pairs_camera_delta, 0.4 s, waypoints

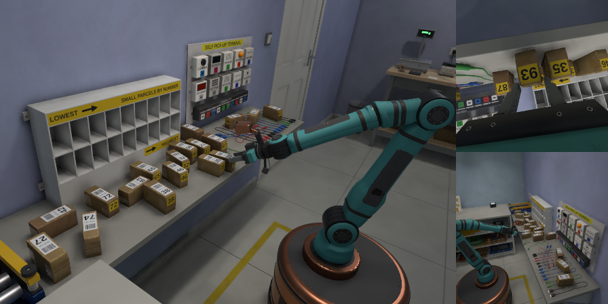R 26 24 1399, -83 20 51, -42 38 -82, 48. Base. Camera 728, 9 -89 -46

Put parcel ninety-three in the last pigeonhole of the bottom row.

position x=-7 y=+19 z=+13 | base forward=+0 left=+0 turn_left=+0.0
